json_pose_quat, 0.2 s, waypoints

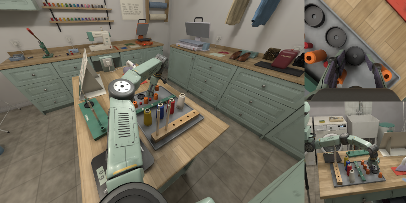R 835 -287 910, 17 22 -96, 79 -61 0, 56. Base. Head -24 40. Camera 234 -34 1357, 70 -31 -64, -40 -91 0
{"arm": {"position": [0.835, -0.287, 0.910], "rotation": [0.062, -0.889, -0.437, -0.125], "gripper": 0.056}, "base": [0.000, 0.000, 0.000], "head": [-0.416, 0.697]}

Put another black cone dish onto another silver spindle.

{"arm": {"position": [0.834, -0.277, 0.932], "rotation": [0.062, -0.887, -0.440, -0.125], "gripper": 0.047}, "base": [0.000, 0.000, 0.001], "head": [-0.414, 0.696]}
